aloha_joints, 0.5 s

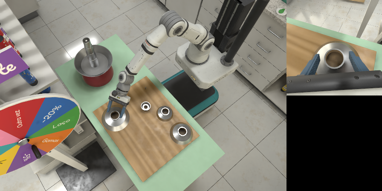R joints 1 38 101 95 23 62, 750 74 75, 64 38 -67, 51 -86 0, 74. Torso joints 437. Base. Camera 863 546 1274, -24 -36 -90, -83 55 0
[0.021, 0.664, 1.761, 1.657, 0.407, 1.077, 0.67, 0.437, 0.000, 0.000, 0.000]

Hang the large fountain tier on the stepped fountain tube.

[0.016, 0.693, 1.749, 1.704, 0.406, 1.030, 0.67, 0.437, 0.000, 0.000, -0.001]
